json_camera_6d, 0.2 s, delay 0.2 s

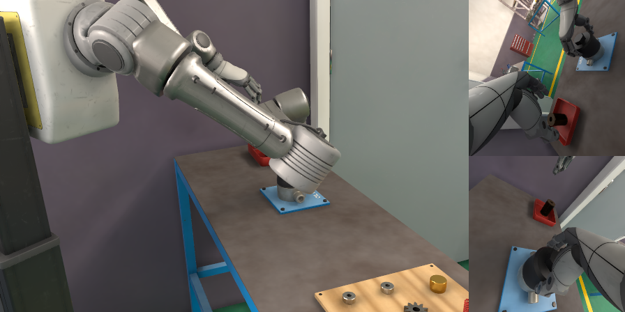R 156 29 1377, 6 94 35, 16 -35 92, 75, tips 11 6 134, 26 96 136, 7 98 135, -12 93 131. L 19 -167 1548, 16 73 67, -96 -4 28, 79, tips 11 -3 134, 25 -99 135, 7 -99 136, -11 -99 131. Base. Camera 624, -6 -93 -35
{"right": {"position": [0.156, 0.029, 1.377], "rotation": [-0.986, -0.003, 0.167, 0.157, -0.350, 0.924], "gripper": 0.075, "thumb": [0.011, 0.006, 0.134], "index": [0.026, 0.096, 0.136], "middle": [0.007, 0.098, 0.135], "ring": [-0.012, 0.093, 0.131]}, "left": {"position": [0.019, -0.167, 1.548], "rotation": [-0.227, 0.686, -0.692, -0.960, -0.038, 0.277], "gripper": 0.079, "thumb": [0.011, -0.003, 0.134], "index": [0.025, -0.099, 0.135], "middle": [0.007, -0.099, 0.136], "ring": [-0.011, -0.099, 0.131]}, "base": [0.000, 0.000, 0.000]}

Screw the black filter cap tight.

{"right": {"position": [0.159, 0.026, 1.384], "rotation": [-0.456, -0.287, 0.842, 0.888, -0.217, 0.406], "gripper": 0.060, "thumb": [0.014, 0.042, 0.129], "index": [0.024, 0.078, 0.135], "middle": [0.006, 0.089, 0.135], "ring": [-0.011, 0.089, 0.131]}, "left": {"position": [0.019, -0.167, 1.549], "rotation": [-0.226, 0.685, -0.692, -0.960, -0.037, 0.277], "gripper": 0.080, "thumb": [0.011, -0.003, 0.134], "index": [0.025, -0.099, 0.135], "middle": [0.007, -0.098, 0.136], "ring": [-0.011, -0.099, 0.131]}, "base": [0.000, 0.000, 0.000]}
